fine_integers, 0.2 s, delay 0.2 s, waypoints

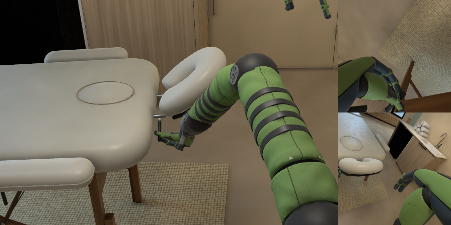R 613 -381 1021, 0 0 -100, 100 0 0, 118, tips 15 -28 141, 23 110 144, 6 110 144. L 877 -1 631, 93 27 -24, 1 64 76, 18, tips 15 -26 147, 24 -59 145, 6 -60 144. Camera -295 747 1483, 73 -49 -48, -59 -80 -8
61274,-38106,102106,-22199,-22189,10,11810,1507,-2774,14082,2315,11015,14384,617,11042,14376,87703,-96,63124,5842,18068,8314,1846,1491,-2620,14744,2416,-5920,14484,640,-6014,14441

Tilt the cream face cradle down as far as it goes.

61279,-38117,102132,-22207,-22206,5,11810,1507,-2774,14083,2316,11015,14384,617,11042,14376,81103,1021,69124,5019,20466,7179,2746,1491,-2020,14644,2265,-6299,14399,628,-6229,14367
